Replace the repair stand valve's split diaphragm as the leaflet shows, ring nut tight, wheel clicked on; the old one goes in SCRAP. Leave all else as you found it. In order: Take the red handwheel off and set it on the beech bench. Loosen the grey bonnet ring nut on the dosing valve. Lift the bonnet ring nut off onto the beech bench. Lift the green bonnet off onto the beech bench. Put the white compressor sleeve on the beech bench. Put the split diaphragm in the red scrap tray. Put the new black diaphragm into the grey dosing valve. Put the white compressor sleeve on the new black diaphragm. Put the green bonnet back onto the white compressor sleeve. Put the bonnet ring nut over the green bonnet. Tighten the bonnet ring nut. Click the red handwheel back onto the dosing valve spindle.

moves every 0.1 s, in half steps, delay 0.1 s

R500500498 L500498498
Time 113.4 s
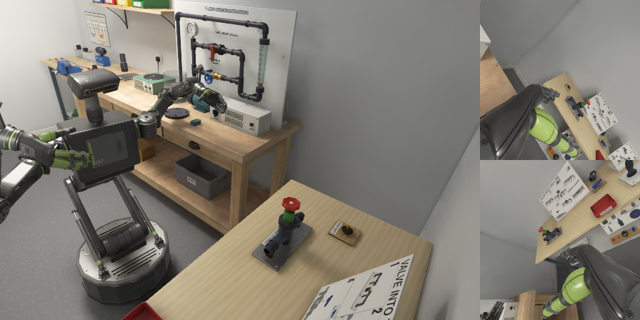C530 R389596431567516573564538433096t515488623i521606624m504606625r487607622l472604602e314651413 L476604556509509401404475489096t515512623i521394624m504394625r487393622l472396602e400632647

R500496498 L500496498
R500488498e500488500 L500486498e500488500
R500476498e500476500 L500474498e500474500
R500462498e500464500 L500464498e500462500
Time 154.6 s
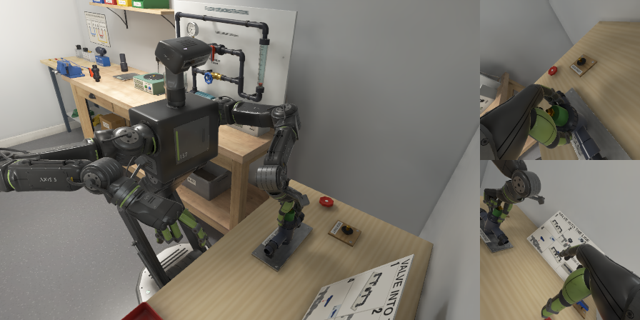C530 R475619365533594490590466474096t515488623i524605624m506606625r490540566l479539559e363593386 L550649419500600500434500425053t513488624i524421626m506421625r490457556l478458551e545587473

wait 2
Lt503487499i499506499m500506499
Lt501497500i500501500m500501500
Lt500502500i500499500m500498500
Lt500504500i500497500m500497500
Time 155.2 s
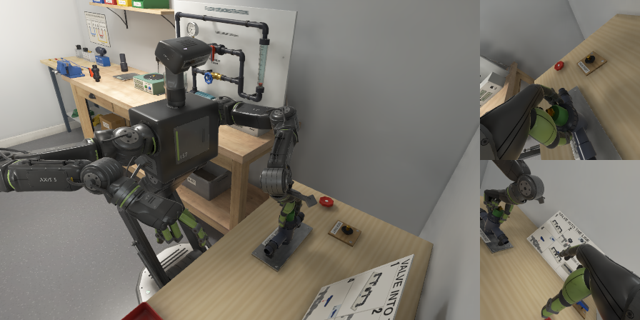C530 R475619365533594490590466474096t515488623i524605624m506606625r490540566l479539559e363593386 L550649419500600500440500420054t513489624i523419626m506420625r490457556l478458551e545588472

Lt500505500i500494500m500494500r500501501l500500501
Lt501504500i500494500m500494500r500502504l500502504
Lt501501500i500497500m500497500l501503504
Lr500502506l501501503
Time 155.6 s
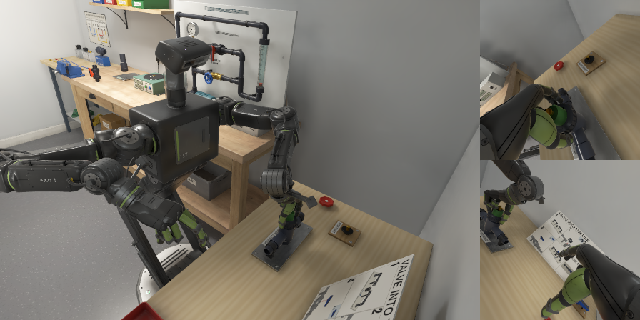C530 R475619364533594491590466474096t515488623i524605624m506606625r490540566l479539559e363593386 L550649418500600500440500420065t514494624i524413626m506413625r490458558l478459553e545588471

L499496504500514500500t501499500r500500504l501502503e498484501
L501498502500554500500r500500503l501502503e507462520
L501498504500590500500r500500502l501501503
L501498504500604500500r500500502e531460555
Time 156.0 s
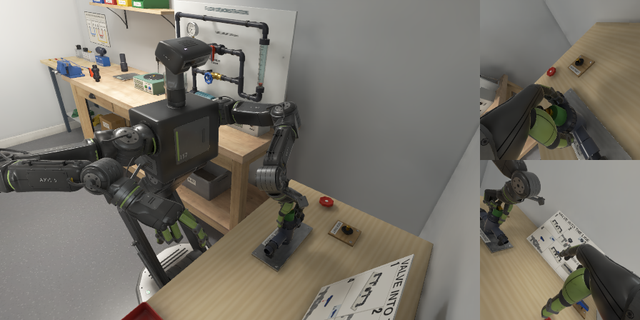C530 R475619364533594491590466474096t515488623i524605624m506606625r490540566l479539559e363593386 L550649418500600500421500439064t515493624i524413626m506414625r490459563l479462557e545584473

L499498504500608500500r500500502e540478564
L500498502500608500500r500500502l500500501
L500500502500608502500l500500501
L500498502500608502500r500501501e541498585
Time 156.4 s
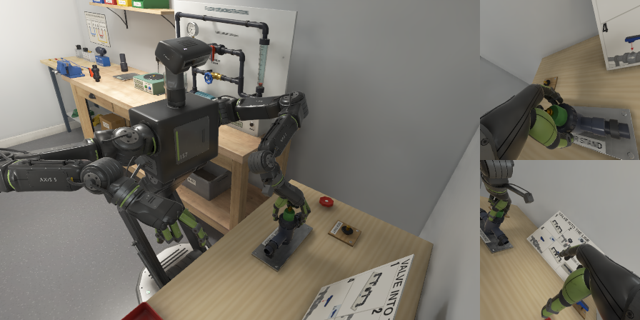C530 R475619365533594491590465474096t515488623i524605624m506606625r490540566l479539559e363593386 L550649418500600500401500516064t515493624i524413626m506414625r490459565l479461559e554579487

L498498501500606502500
L498498501500604502500
L500498502498600501500e525516574
L501498502498588501500
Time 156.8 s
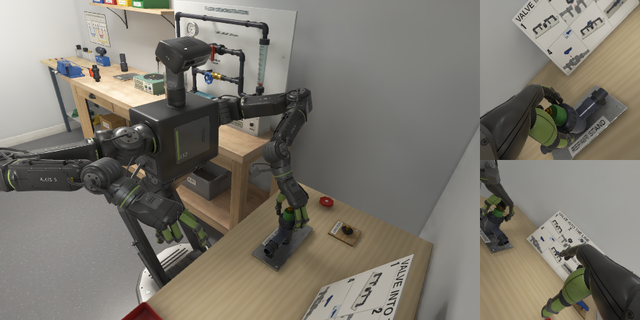C530 R475619365533594491590466474096t515488623i524605624m506606625r490540566l479539559e363593386 L549649418500600501443499582064t515493624i524413626m506414625r490460566l479461559e562581506

L501496502498574501500
L502498500500570502500
L502498500498568500500
L501498502498568500500e507532504
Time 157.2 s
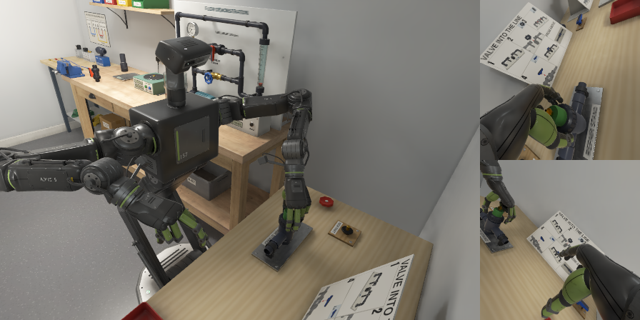C530 R475619364533594491590466474096t515488623i524605624m506606625r490540566l479539559e363593386 L550649418500600501496499600064t515493624i524413626m506414625r490460566l479461559e565584514

L501496504500568500500
L499496504500574500500
L499498504500580500500e500548467
L500498502500586500500
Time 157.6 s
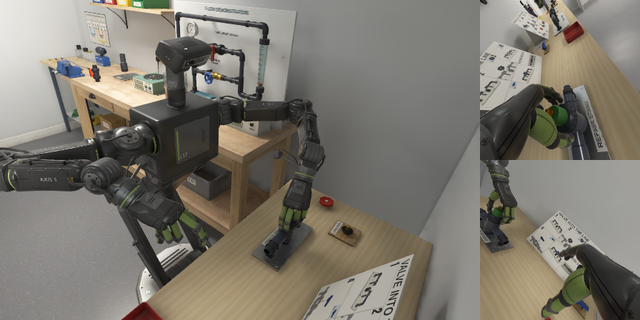C530 R475619364533594490590466474096t515488623i524605624m506606625r490540566l479539559e363593386 L550649418500600501548499588064t515493624i524413626m506414625r490460566l479461559e566593513

L498498501500596500500e483528428
L498498501500606500500
L500496502498610500500
L499498504500610500500e447506392
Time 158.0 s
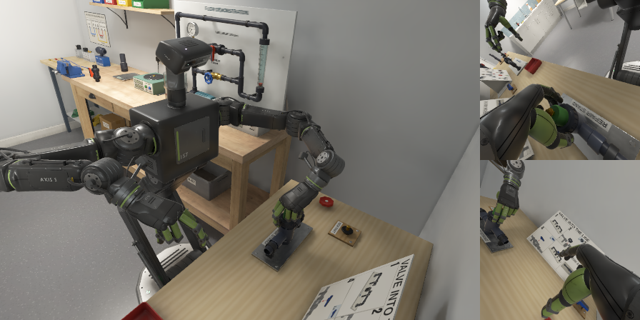C530 R475619364533594490590466474096t515488623i524605624m506606625r490540566l479539559e363593386 L549649418500600500594500533064t515493624i524413626m506414625r490460566l479461559e563600498

L501498504500608498500
L501498504500594498500
L499498504502554499500
L501498504503518497500
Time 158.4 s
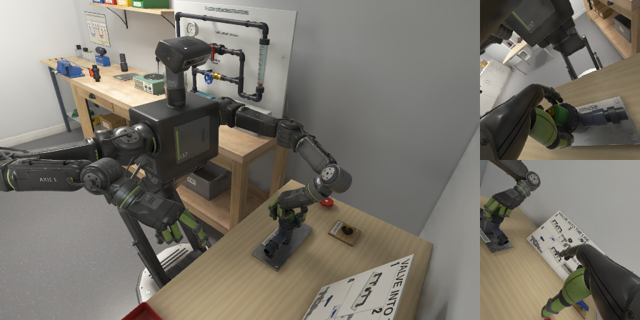C530 R475620364533594491590466474096t515488623i524605624m506606625r490540566l479539559e362592386 L549649418498600499593501463064t515493624i524413626m506414625r490460566l479461559e551601477

L503498505
hold
hold
Lt500498500i500502500m500502500
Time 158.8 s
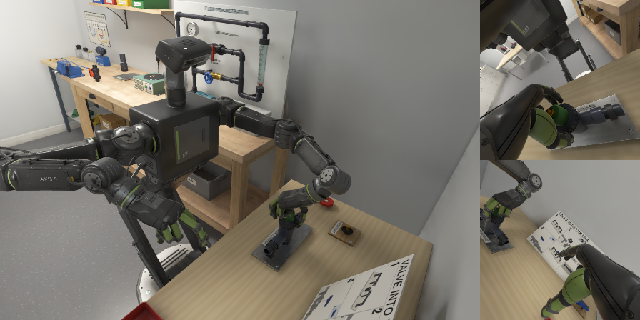C530 R475619365533594490590466474096t515488623i524605624m506606625r490540566l479539559e363593386 L549649418500600500592501460064t515493624i524413626m506414625r490460566l479461559e549601475

Lt500495500i500504500m500505500
Li500504500
Lt500496500i500504500m500505500
Lt500501500i500505500m500505500
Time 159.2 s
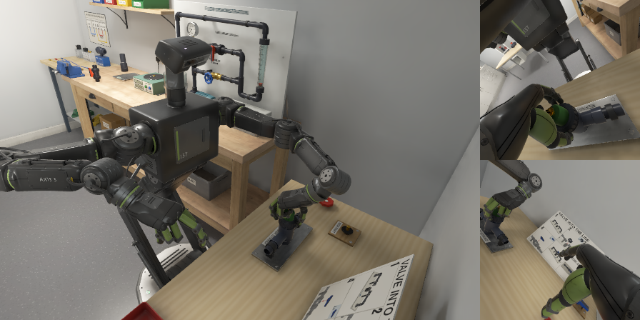C530 R475619364533594491590466474096t515488623i524605624m506606625r490540566l479539559e363593386 L549649418500600501592500460057t515490624i523417626m506418625r490460566l479461559e549600475

Lm500505500
Lt501498500i500501500m500501500
Lt501489499i500502499m500502499r500500499l500499499
Lt501482498i500505499m500505498r500500497l501500498
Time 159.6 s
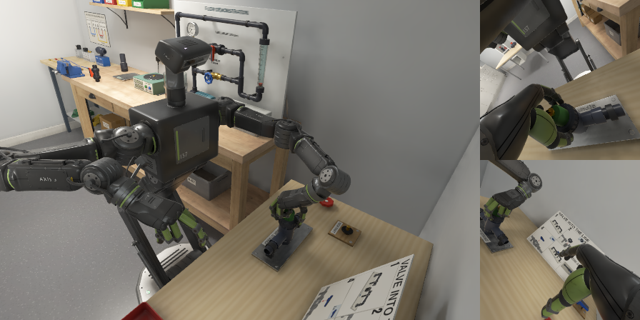C530 R475619364533594490590466474096t515488623i524605624m506606625r490540566l479539559e363593386 L549649418500600501592500460056t515491624i524419626m506420626r490460566l479461559e549600475

Lt501481498i499508499m500508498l501499497
Lt501482498i499510499m500510498r500500497
L497498503498468500500t501482498r500500497l501500497e522494526
L500498502498424500500r500500497l500500498
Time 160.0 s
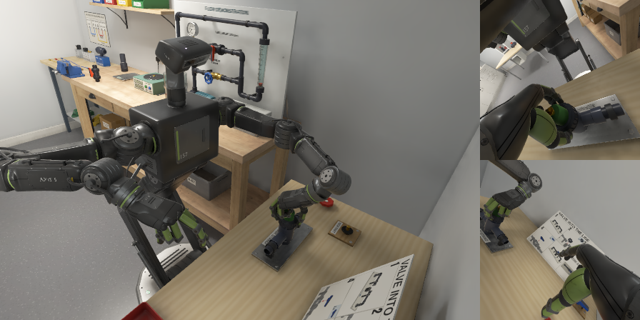C530 R475619364533594491590466474096t515488623i524605624m506606625r490540566l479539559e363593386 L549649418500600501593500462053t515488624i524419625m506421625r490460563l479460556e549601475

L499498504498398500500r500500497l500500498
L499498504500392502500r500499497l500500498e557504609
L500498502500390502500
L498498501498390501500t503481498r500499498l500499498e535478600
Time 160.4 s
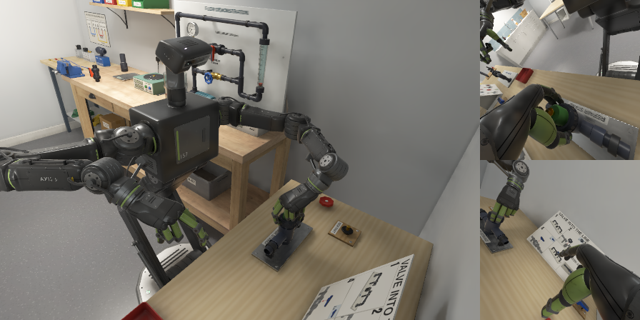C530 R475619365533594490590466474096t515488623i524605624m506606625r490540566l479539559e363593386 L550649418501600501594499535053t513488624i524420625m506421625r490460559l479461553e561600493

L498498501498398500500
L498500501498406501500t503481498r500499498e511456565
L498500501498414501500
L497500503498426500500t505480498l500499499e494436525
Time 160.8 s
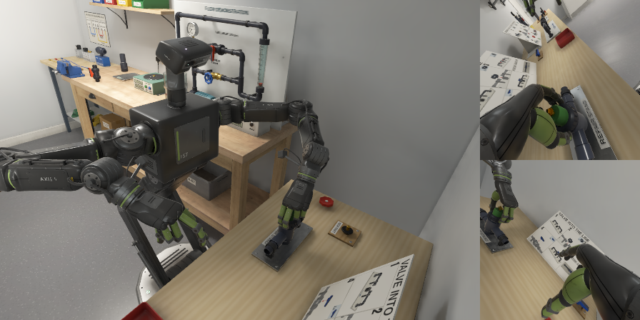C530 R475619365533594490590466474096t515488623i524605624m506606625r490540566l479539559e362593386 L550649418500600500545500589053t513489624i524420625m506421625r490459557l478460552e566594511

L498500501500434500500r499499499
L498500501500436500500
L497502503500434500500e488462491
L495502503500434500500e496496484
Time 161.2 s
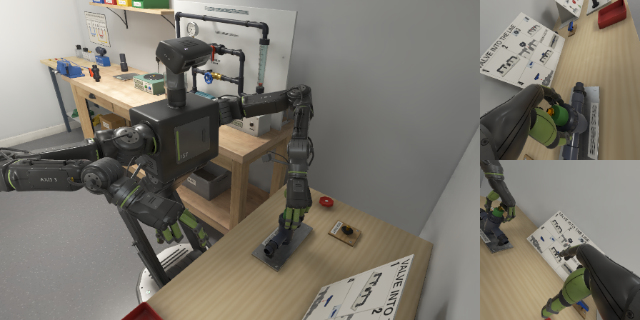C530 R475619364533594491590466474096t515488623i524605624m506606625r490540566l479539559e363593386 L550648418500600500496500600053t513488624i524420625m506421625r490458556l478459551e564580514

L498502501500432498500e498506477
L498502501500422498500
L498502501500408498500
L498502501500398498500
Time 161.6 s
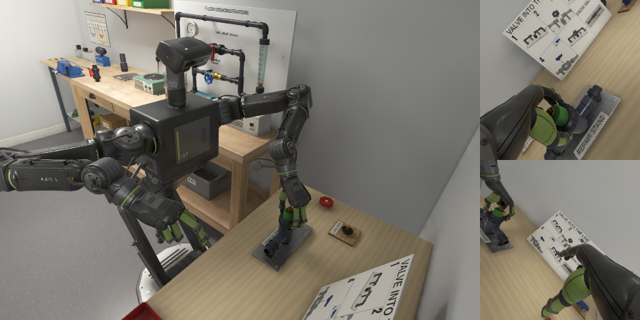C530 R475619365533594490590466474096t515488623i524605624m506606625r490540566l479539559e363593386 L550648418499600500443500582053t513488624i524420625m506421625r490458556l478459551e563579510

L498500501500394498500e463488408
L498500501502392499500
L498500500502390499500t506481497r500499500e454504406
L498500500500390498500
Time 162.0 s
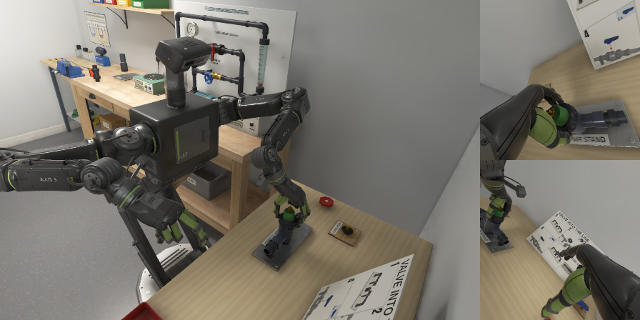C530 R475619364533594490590466474096t515488623i524605624m506606625r490540566l479539559e363593386 L550648418499600500402499517053t514488624i524420625m506421625r490458556l478459551e556577493

L498500501500390498500
L498498500500392498500e456528429
L500498500502392499500
L500498500502416500500
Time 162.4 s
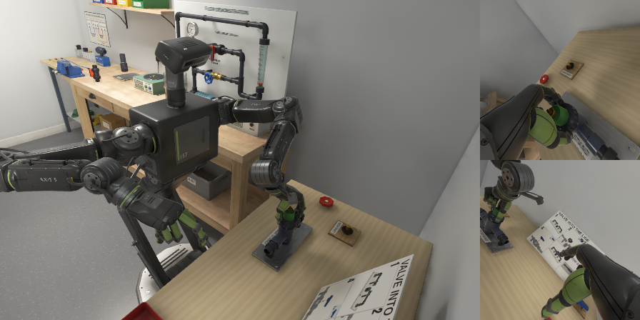C530 R475619365533594490590466474096t515488623i524605624m506606625r490540566l479539559e363593386 L550648419500600500420500440053t515488624i524419625m506421625r490457556l478459551e547581477

L500498500500458500500
hold
hold
Lt503481498
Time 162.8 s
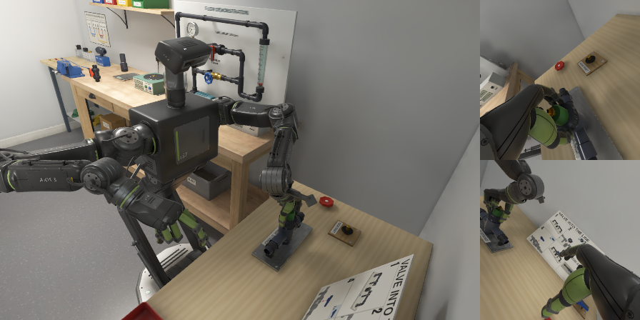C530 R475619365533594490590466474096t515488623i524605624m506606625r490540566l479539559e363593385 L549648419500600500440500420053t516488624i524419625m506421625r490457556l478459551e544585472

Lt501491499i499505500m500505499
Lt499500500i500501500m500501500
Lt500502500i500498500m500498500
Lt501504500i500496500m500496500
L500498500500500500500t501504500i500494500m500493500r500501502l500501501
Li500496500m501494500r500500504l501503503
Lt500501500m501497500r500501504l501502505
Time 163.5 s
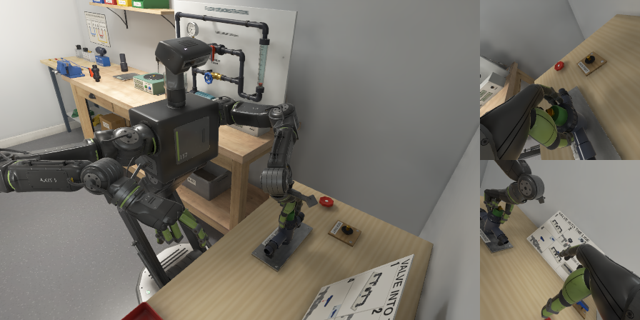C530 R475619364533594491590466474096t515488623i524605624m506606625r490540566l479539559e363593385 L550648418500600500440500420063t516492624i523414625m505415625r490458557l478459551e544585471

Lr500503504
L499498504500524500500r500502504
L500498502500568500500r500501505l500499503e512464526
L501498502500598500500l500500504
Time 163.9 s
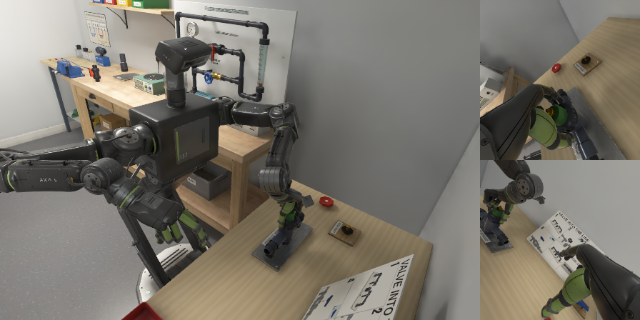C530 R475619364533594491590466474096t515488623i524605624m506606625r490540566l479539559e363593386 L550648418500600500430500429065t516493624i524413625m506413625r490460562l479461556e544585472

L501498504500606500500l500500502
L499500504500608500500r500500501l500500501
L500500502500608500500l501500501
L500498502500608502500e543492583
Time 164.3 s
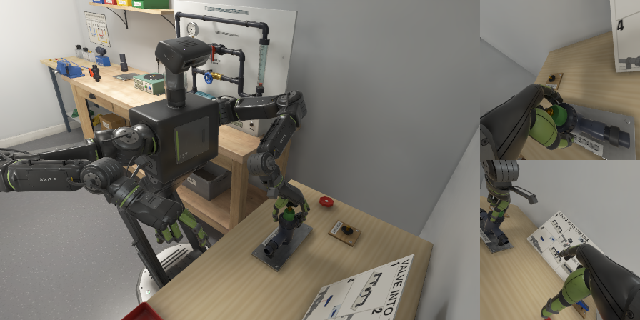C530 R475619365533594490590465474096t515488623i524605624m506606625r490540566l479539559e363593386 L550649418500600500400500502065t516493624i524413625m506413625r490460566l478461559e551578484

L500498502500608502500
L500498502500606502500e538510588
L500498502500604502500
L500498502498596501500e524518568
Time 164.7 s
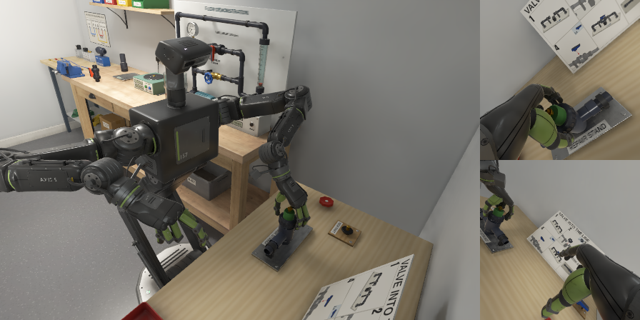C530 R475619365533594491590466474096t515488623i524605624m506606625r490540566l479539559e363593386 L549649418500600501432499574065t516493624i524413625m506413625r490460566l479461560e560578502

L501498502498582501500
L501498502498572501500
L502498500500568502500
L501498502500568502500e508528510
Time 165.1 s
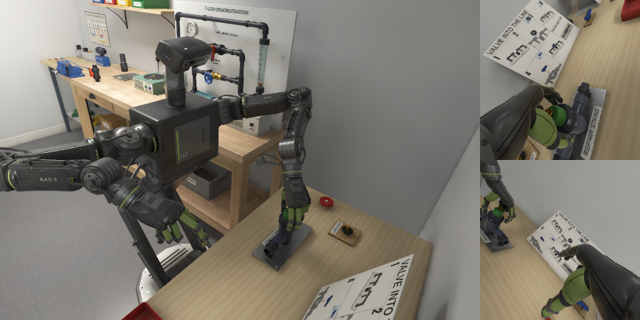C530 R475619364533594490590466474096t515488623i524605624m506606625r490540566l479539559e363593386 L549648418500600501487500599065t516493624i524413625m506413625r490460566l479461560e564582514

L501496502498568501500
L501496502498570500500
L501498504500578500500e504550474
L499498504500584500500
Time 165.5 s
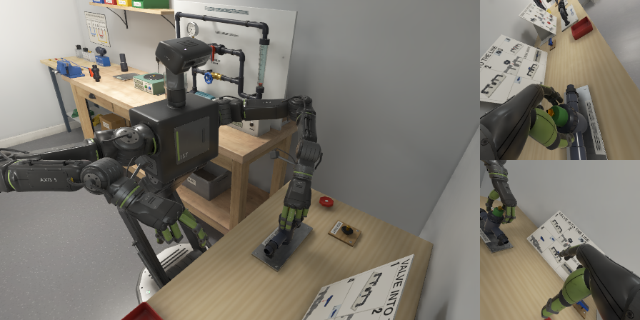C530 R475619364533594491590466474096t515488623i524605624m506606625r490540566l479539559e363593386 L550648418500600501538499592065t516493624i524413625m506413625r490460566l479461560e566590514

L500498502498592500500
L500498502500602500500e479532420
L500498502500608500500
L500496502500610500500e453506393
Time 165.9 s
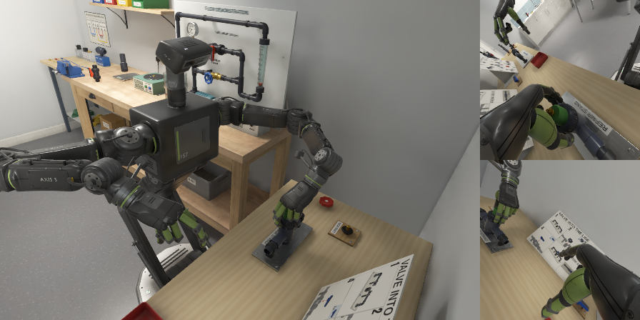C530 R475619364533594490590466474096t515488623i524605624m506606625r490540566l479539559e363593386 L550648418500600500589500545065t516493624i524413625m506413625r490460566l479461560e564599502

L499498504500610498500
L499498504500608498500
L499498504500580498500
L501496504500538498500
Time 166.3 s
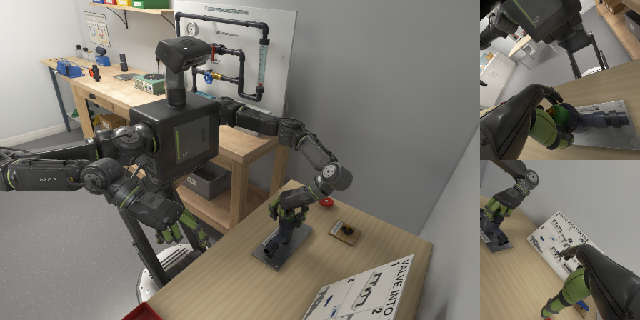C530 R475620364533594491590466474096t515488623i524605624m506606625r490540566l479539559e362592386 L549648418498600499595501468065t516493624i524413625m506413625r490460566l479461560e553600479

hold
hold
Lt499498500i500502500m500501500
Lt499494500i500506500m500505500
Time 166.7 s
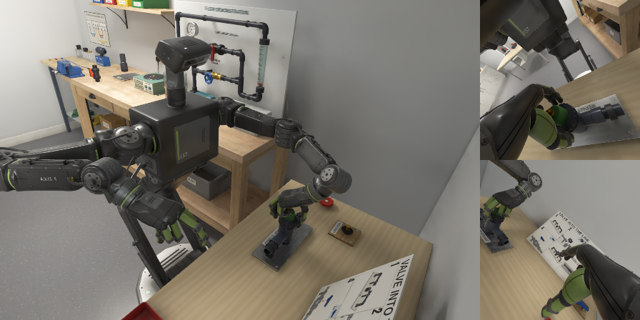C530 R475619365533594490590466474096t515488623i524605624m506606625r490540566l479539559e363593386 L550648419499600500591501459065t516493624i524413625m506413625r490460566l479461560e550600475

hold
Lt500495500i500505500m500505500
Lt500501500i500505500m500505500
Lt500501500i500500501m500505500
Lt500495500i500502500m500501500
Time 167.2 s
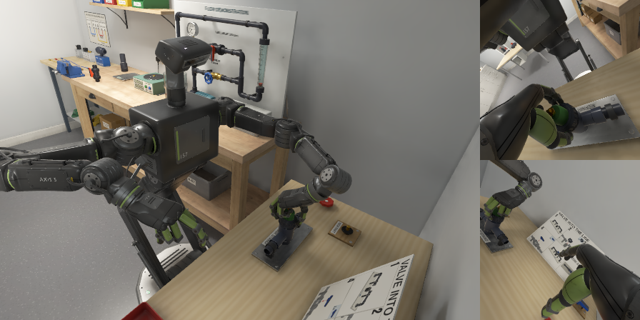C530 R475619364533594491590466474096t515488623i524605624m506606625r490540566l479539559e363593386 L549648418499600500591500460056t515490624i524419625m506419625r490460566l479461560e549600475

Lt501486499i500504499m500503499r500500498l500500498
Lt501480498i499508499m500506498r500500497
L500498502500472498500i499508499m500508498l501500497e516496518
L499498504500428498500t501481498i499510499m500510498r500500497
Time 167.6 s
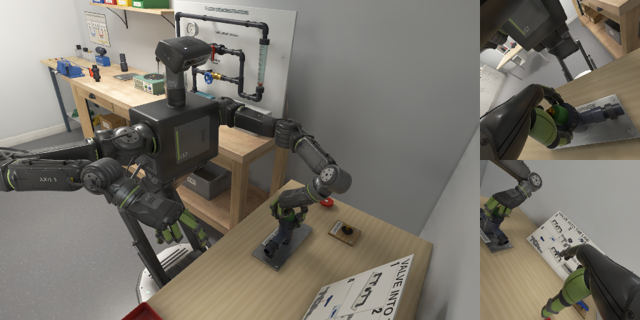C530 R475619364533594491590466474096t515488623i524605624m506606625r490540566l479539559e363593386 L550648418500600500592500462054t515488624i524419625m506419625r490460564l479461558e549600475

L499498504500400500500t501482498r500500497l501499497e561502594
L499498504498392501500
L500498502498390501500r500500497l500500498e549492609
L500500502498390501500l500500498
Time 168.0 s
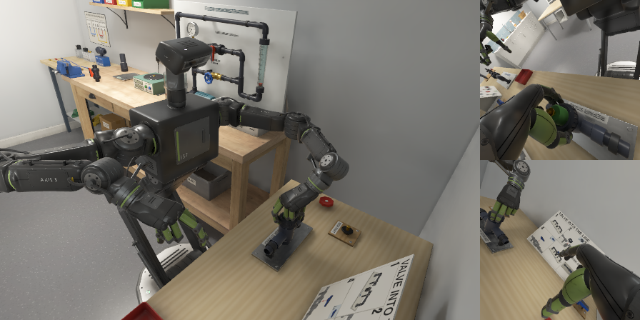C530 R475619365533594491590466474096t515488623i524605624m506606625r490540566l479539559e363594386 L550648418501600500594499533053t514488624i524420625m507420625r490460561l479460555e561600493

L498500501500396502500r500499497l500500498
L498500501500406500500e510454566
L498500501498414500500t503481498r500499498l500499498e499430545
L500500502498424500500
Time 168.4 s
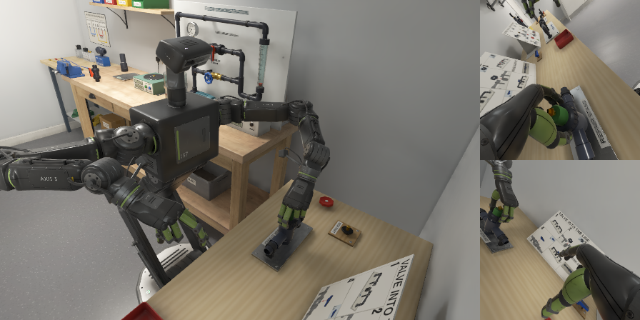C530 R475619365533594490590466474096t515488623i524605624m506606625r490540566l479539559e362592386 L550648418500600501546499589053t514489624i524420625m507420625r490459558l479460553e566593511

L500500502500432502500
L500502502500436500500m499508499r500499499l500499499
L497502503500436498500e485454488
L497502503500434498500e495490486
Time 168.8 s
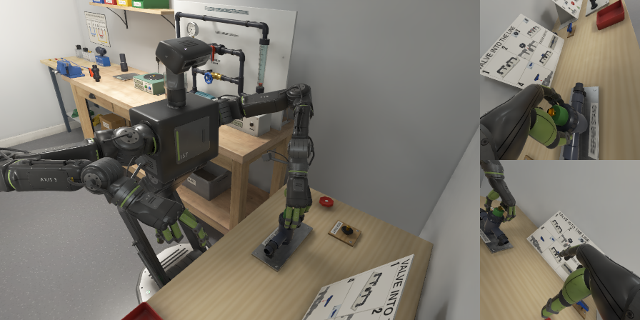C530 R475619364533594490590466474096t515488623i524605624m506606625r490540566l479539559e363593386 L550648418500600500497500600053t514488624i524420625m506420625r490458557l478459551e564579514

L500502502500434500500t505481497r499499499e504520484
L500502502500426500500e503532470
L500502502500408498500
L500502502502396499500
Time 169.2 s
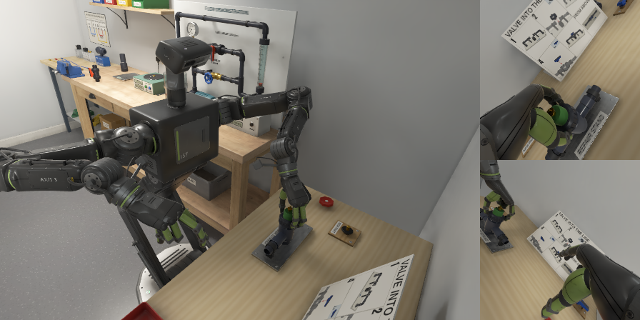C530 R475619365533594490590466474096t515488623i524605624m506606625r490540566l479539559e363593386 L550648418499600500446500584053t514488624i524420625m506420625r490458556l478458551e563581511

L500502502502392499500
L500500502502390499500
L500500502502390499500e456502406
L500500502502390499500e447496408
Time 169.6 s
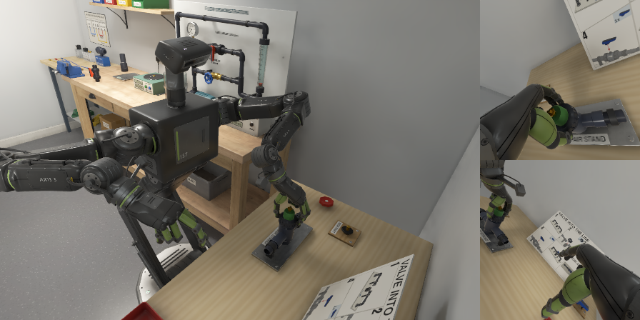C530 R475619364533594490590466474096t515488623i524605624m506606625r490540566l479539559e363593386 L550648418499600499402499520053t515488624i524420625m506420625r490458556l478458551e558580494

L500500502502390499500
L500498502500390498500
L500498502500390500500
L500498502502410500500
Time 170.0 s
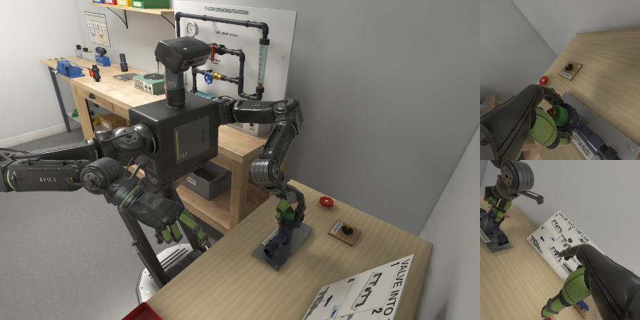C530 R475619364533594490590466474096t515488623i524605624m506606625r490540566l479539559e363593386 L550648418500600499419500442053t515488624i524420625m506420625r490458556l478458551e548583477

L500498502502454500500
hold
Lt502481498m501509498r500499500
hold
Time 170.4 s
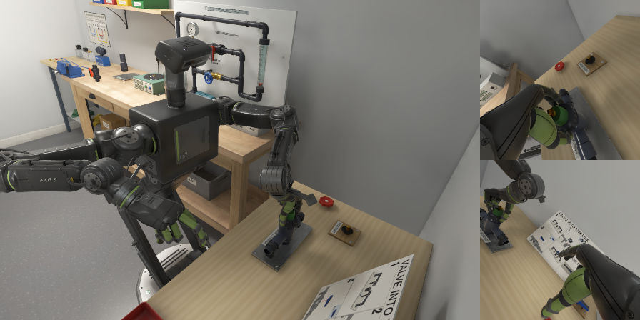C530 R475619365533594490590466474096t515488623i524605624m506606625r490540566l479539559e363593385 L550648419500600500440500420053t515488624i524420625m506420625r490457556l478458551e545587472

L500500502t501490499i499505500m500505499
Lt500499500i500501500m499500500r500501500
Lt500502500i500498500m499498500
Lt500504500i500496500m500496500
Lt500505500i500495500m500495500r500501502l500501501
Lt500503500r500501504l500502504
Lm501498500l501503504
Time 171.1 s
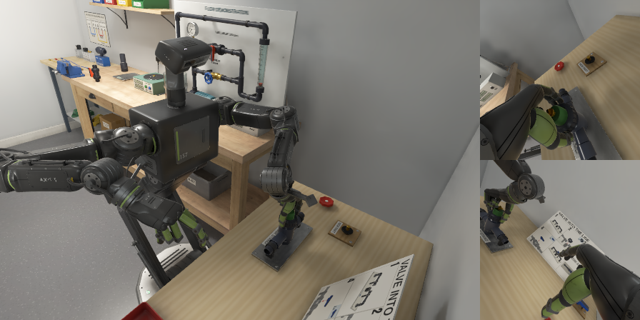C530 R475619364533594491590466474096t515488623i524605624m506606625r490540566l479539559e363593386 L550648418500600500440500420061t515492624i524416625m506416625r490458556l478458551e545587472

L499496504r500501506l501501505
L499496504500520500500t500499500
L501498502500564500500r500501504l500500503e516472527
L501500502500600500500r500500502
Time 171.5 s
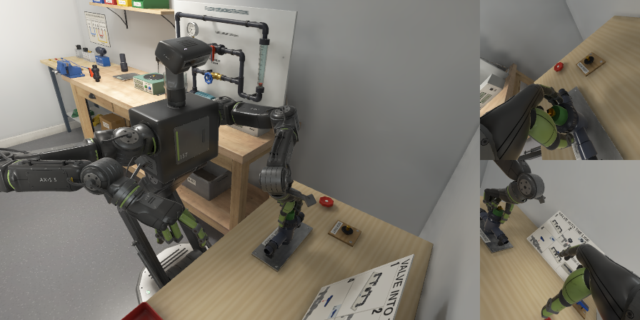C530 R475619364533594491590466474096t515488623i524605624m506606625r490540566l479539559e363593386 L549648418500600500435500424065t515493624i524414625m506414625r490460563l478461557e545587472

L499498504500612500500r500500502l500500502e536464561
L499498504500614502500r500500502
L500498502500612502500e542482579
L500500502500612500500l501500501
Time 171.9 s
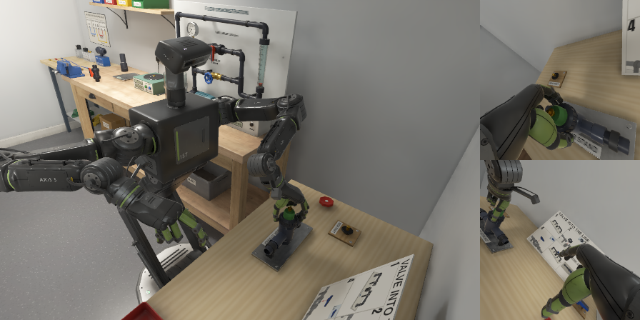C530 R475619365533594491590465474096t515488623i524605624m506606625r490540566l479539559e363593386 L550648418500600500400500493064t515493624i524414625m506414625r490460565l478461559e553580485

L498500501500612500500e541502591
L498498501500610502500
L500496502498602501500e529514582
L501498502498594501500
